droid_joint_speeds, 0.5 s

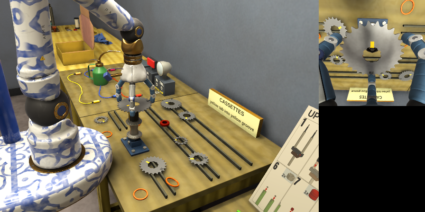R joints -33 -5 -18 133 -2 52 -45, 339 67 182, 1 -1 -100, 48 88 0, 118, tips 0 -67 147, 58 33 147, -58 33 148. Torso joints 580. Base. Camera 33 -703 603, 41 79 -46, 89 -46 2

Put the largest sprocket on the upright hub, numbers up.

[0.00, 0.05, 0.01, 0.09, 0.02, -0.13, 0.00, 0.28, 0.000, 0.000, 0.000, 0.000, 0.000, 0.000, 0.000, 0.000, 0.000, 0.000, 0.000, 0.000, 0.000]
